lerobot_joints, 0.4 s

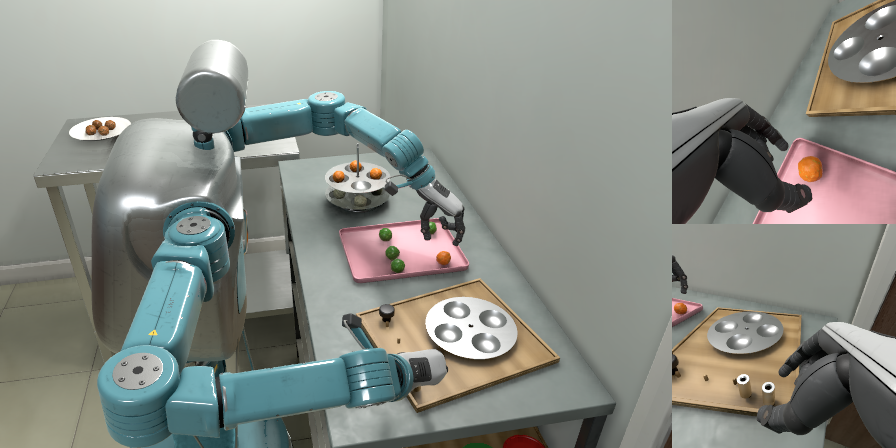R joints 104 106 -95 112 125 -46 2, 430 -407 80, 0 62 -79, 100 0 0, 26, tips 15 18 124, 15 75 126, 6 43 75. L joints 106 14 -91 83 67 -62 45, 611 -27 71, 0 0 -100, -87 50 0, 31, tips 15 -15 124, 15 -78 125, 7 -43 74. Torso joints 195. Base. Camera 211 -1045 793, 13 83 -54, 99 -16 -2
{"right_j1.pos": 103.5, "right_j2.pos": 106.2, "right_j3.pos": -95.4, "right_j4.pos": 111.9, "right_j5.pos": 124.9, "right_j6.pos": -45.5, "right_j7.pos": 2.2, "right_grip.pos": 27, "right_thumb_x.pos": 15.2, "right_thumb_y.pos": 18.1, "right_thumb_z.pos": 124.2, "right_index_x.pos": 15.1, "right_index_y.pos": 75.1, "right_index_z.pos": 125.7, "right_middle_x.pos": 6.4, "right_middle_y.pos": 43.3, "right_middle_z.pos": 74.6, "left_j1.pos": 105.9, "left_j2.pos": 14.5, "left_j3.pos": -90.9, "left_j4.pos": 83.4, "left_j5.pos": 67.4, "left_j6.pos": -62.1, "left_j7.pos": 45.2, "left_grip.pos": 32, "left_thumb_x.pos": 14.8, "left_thumb_y.pos": -15.1, "left_thumb_z.pos": 124.3, "left_index_x.pos": 15.2, "left_index_y.pos": -78.4, "left_index_z.pos": 125.3, "left_middle_x.pos": 6.5, "left_middle_y.pos": -43.5, "left_middle_z.pos": 74.4, "t1.pos": 195.4, "forward.pos": 0.0, "left.pos": 0.0, "turn_left.pos": 0.0}

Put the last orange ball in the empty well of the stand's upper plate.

{"right_j1.pos": 103.6, "right_j2.pos": 106.2, "right_j3.pos": -95.5, "right_j4.pos": 111.9, "right_j5.pos": 124.9, "right_j6.pos": -45.5, "right_j7.pos": 2.1, "right_grip.pos": 27, "right_thumb_x.pos": 15.1, "right_thumb_y.pos": 18.4, "right_thumb_z.pos": 124.1, "right_index_x.pos": 15.0, "right_index_y.pos": 75.2, "right_index_z.pos": 125.7, "right_middle_x.pos": 6.4, "right_middle_y.pos": 43.3, "right_middle_z.pos": 74.2, "left_j1.pos": 104.5, "left_j2.pos": 13.3, "left_j3.pos": -91.2, "left_j4.pos": 81.1, "left_j5.pos": 66.4, "left_j6.pos": -60.7, "left_j7.pos": 44.4, "left_grip.pos": 24, "left_thumb_x.pos": 14.8, "left_thumb_y.pos": -20.1, "left_thumb_z.pos": 124.3, "left_index_x.pos": 15.2, "left_index_y.pos": -73.4, "left_index_z.pos": 125.3, "left_middle_x.pos": 6.5, "left_middle_y.pos": -43.5, "left_middle_z.pos": 73.7, "t1.pos": 195.4, "forward.pos": 0.0, "left.pos": 0.0, "turn_left.pos": 0.0}
